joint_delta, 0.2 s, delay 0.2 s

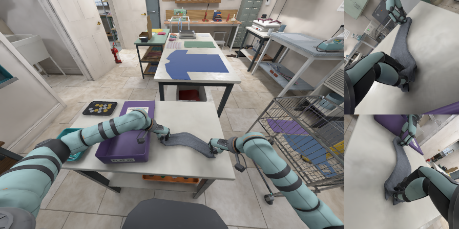R joints 15 40 -20 124 77 -85 14, 392 -154 20, 4 6 -100, 58 81 7, 0, tips 12 29 105, 19 40 105, 3 41 105. L joints 46 47 -51 106 89 -66 2, 439 86 14, 0 -1 -100, -31 95 -1, 3, tips 13 -31 105, 18 -49 105, 3 -45 105. Torso joints 275. Base. Head 6 41. Camera 123 7 544, 68 7 -73, 10 -100 -1

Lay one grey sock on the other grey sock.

R499501500502500500501500t502516494i498494497m501497498 L507506499508506491511497t500490499i500499500m500503500 B500500500
